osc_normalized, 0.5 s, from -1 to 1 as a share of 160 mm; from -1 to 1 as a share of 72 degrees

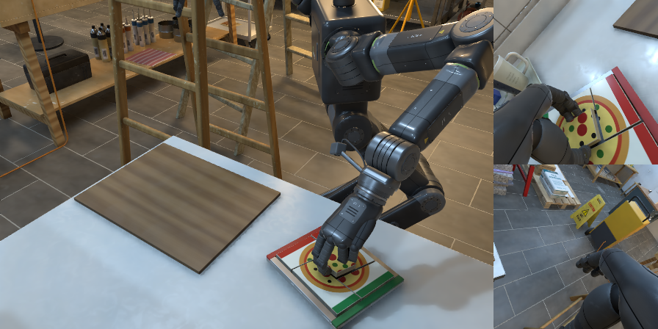R 430 63 321, 0 0 -100, 100 0 0, 96, tips 15 -12 123, 21 106 124, 4 106 125, -13 107 122, -28 104 102. L 129 699 41, 0 0 -100, -75 -67 0, 40, tips 14 -20 124, 23 -75 125, 6 -75 125, -10 -43 55, -22 -42 51. Base. Camera 287 1264 654, 1 -82 -57, -100 -1 0

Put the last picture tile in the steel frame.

[0.000, 0.000, 0.000, 0.000, 0.000, 0.000, -1.00, 0.000, 0.000, 0.000, 0.000, 0.000, 0.000, 0.000, 0.000, 0.000, 0.000, 0.000, 0.000, 0.000, 0.000, 0.000, -0.004, -0.006, -0.028, 0.000, 0.000, 0.000, 0.11, -0.005, 0.110, 0.019, 0.005, -0.061, 0.007, -0.001, -0.066, 0.014, 0.000, 0.000, 0.000, 0.000, 0.000, 0.000, 0.000, 0.000, 0.000]
